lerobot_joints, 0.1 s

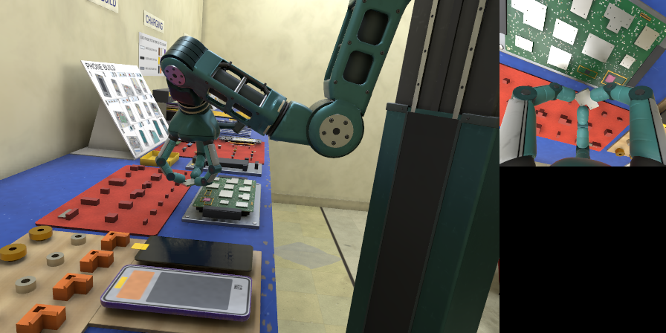R joints 25 3 113 -45 -112 -103, 324 -194 45, 1 -2 -100, 51 86 -1, 25, tips 0 -21 136, 19 11 136, -18 10 137. Torso joints 716. Base. Camera 474 457 262, -38 -89 -25, -93 37 9
{"j1.pos": 24.9, "j2.pos": 3.4, "j3.pos": 112.6, "j4.pos": -44.5, "j5.pos": -112.2, "j6.pos": -102.6, "grip.pos": 17, "thumb_x.pos": 0.0, "thumb_y.pos": -21.0, "thumb_z.pos": 136.2, "index_x.pos": 18.6, "index_y.pos": 10.7, "index_z.pos": 136.0, "middle_x.pos": -17.7, "middle_y.pos": 10.2, "middle_z.pos": 136.5, "t1.pos": 715.6, "forward.pos": 0.0, "left.pos": 0.0, "turn_left.pos": 0.0}

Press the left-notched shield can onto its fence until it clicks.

{"j1.pos": 22.4, "j2.pos": -2.8, "j3.pos": 119.1, "j4.pos": -40.6, "j5.pos": -104.5, "j6.pos": -113.8, "grip.pos": 7, "thumb_x.pos": 0.0, "thumb_y.pos": -18.3, "thumb_z.pos": 134.4, "index_x.pos": 14.6, "index_y.pos": 6.7, "index_z.pos": 133.0, "middle_x.pos": -13.7, "middle_y.pos": 6.2, "middle_z.pos": 133.5, "t1.pos": 715.6, "forward.pos": 0.0, "left.pos": 0.0, "turn_left.pos": 0.0}
